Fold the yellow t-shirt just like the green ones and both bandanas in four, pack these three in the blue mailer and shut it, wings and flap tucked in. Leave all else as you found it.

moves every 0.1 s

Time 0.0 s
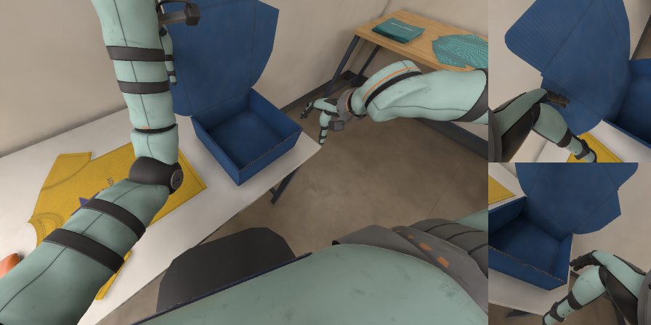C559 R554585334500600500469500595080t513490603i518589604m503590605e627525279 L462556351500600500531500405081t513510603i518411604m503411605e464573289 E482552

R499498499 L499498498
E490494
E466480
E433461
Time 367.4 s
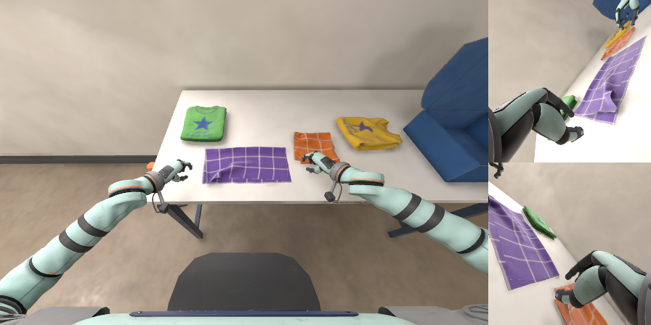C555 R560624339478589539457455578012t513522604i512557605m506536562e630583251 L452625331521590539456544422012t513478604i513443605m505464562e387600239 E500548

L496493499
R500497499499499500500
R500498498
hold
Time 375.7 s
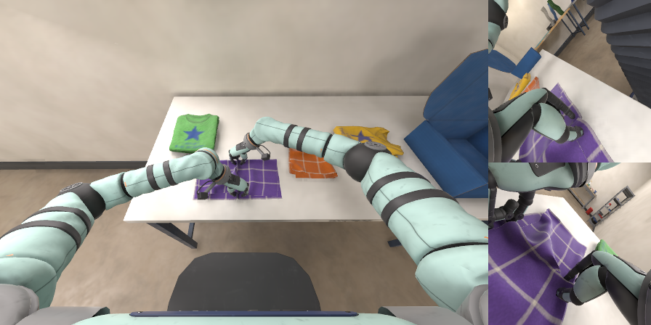C555 R497638351500600500400500499005t513526604i513550606m506536562e573576307 L498638316499600500400499503008t512477605i513448605m505464562e410591289 E500548

Rt500504500i501493499 Lt501494500i501505500
Rt500505500i501492499 Lt500493500i500505500
Rt500505500i501493499 Lt500493499i500506500
Rt500505500i501494499 Lt500492499i500506500
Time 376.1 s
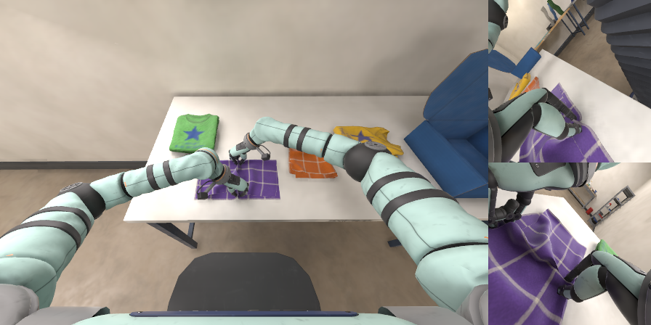C555 R497638351500600500400500499000t513529605i514544606m506536562e573576307 L498638316499600500400499503000t512471605i513453606m505464562e410591289 E500548

Rt500506500i501493498 Lt501493499i501507499
Rt500506498 Lt501494500i501507498
Rt501514495i502485494m500500498 Lt501495500i501507498
Rt502522490i504478489m500500497 Lt501495498i501507498
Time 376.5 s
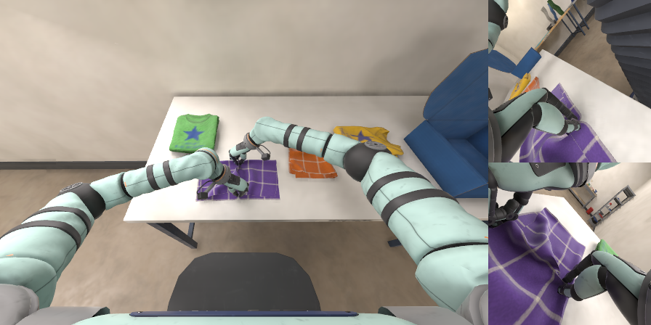C555 R497638351500600500400500499000t513530605i517542605m506536561e573575308 L498638316499600500400499503000t512467605i514455606m505464562e410591289 E500548

Rt502524490i503476488 Lt502486495i503516494m500500498
Rm500500497 Lt503478490i505524488m500500497
Rm500500497 Lt503477490i505524488
Rt503525490i504477488 Lm500500497
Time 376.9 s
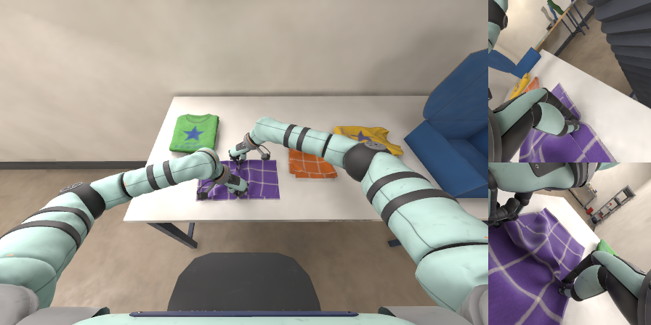C555 R497638351500600500400500499000t512530605i515541605m506536557e573575308 L498638316499600501400499503000t512467605i514458605m505464559e410591289 E500548

Rm500500497
Lm500500497
Rm500500497
R501500500m500501498 L500501499m500500497
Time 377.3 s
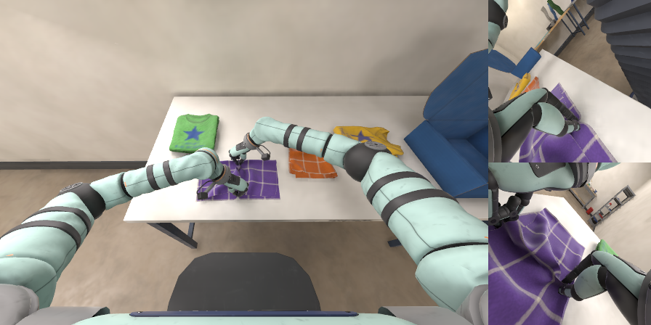C555 R497638351500600500400500499000t512530605i514541605m506536554e573575308 L498638316499600500400499503000t511467605i514458605m506464556e410591289 E500548

R501495499 L500496499
R501489499m500501499 L500490499m500500498
R501482499 L500482499m500499498
R500477498 L500476498
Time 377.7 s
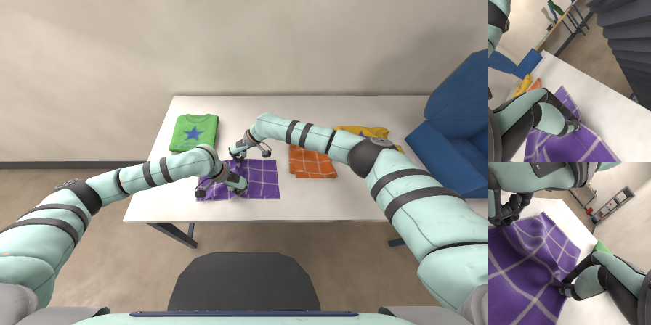C555 R497634350500600500400500499000t512530605i514542605m506538553e575573307 L498634315499600500400499503000t511468605i514458605m506463554e409589289 E500548

R500473498 L500473498m500499499
R501471499 L500471499t504476489
R500470499e504482504 L500470499
R499470499500500501500e503482504 L499470499
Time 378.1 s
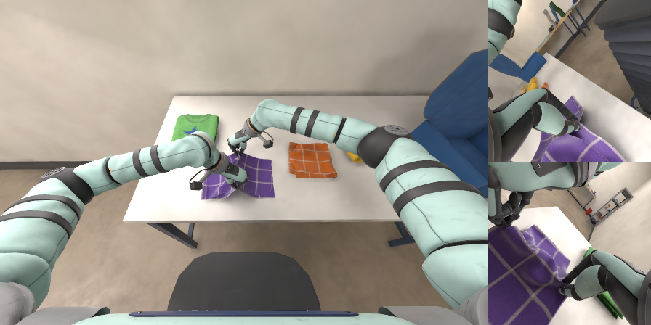C555 R497620350500600501400500499000t512531605i514542605m506538553e577566309 L498621315499600501400499503000t511467605i514458605m506462553e407582293 E500548

R498469499500500502500e502485503 L497469499499500501500
R497469499499500502500e501486503 L496469499499500502500
R495470498499500503500 L495470498500500503500
R493471499500500503500 L493472499500500503500
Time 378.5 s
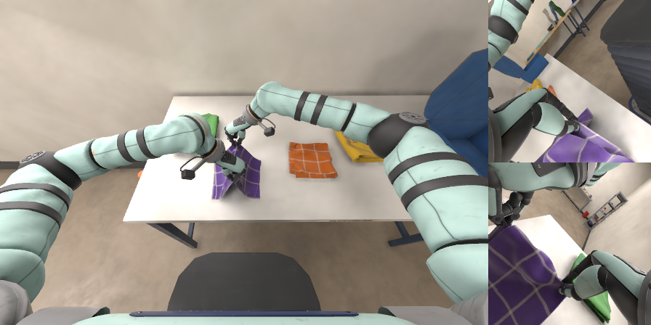C555 R495607350496600500400496500000t512531605i514542605m506538553e579559310 L496607315496600500400496503000t511467605i514458605m506462553e405572297 E500548

R490473499500500503500 L491473499500500503500
R488476499500500503500 L488475499500500503500
R485479499500500503500 L486479499500500503500
R484481499500500503500 L484482499500500503500
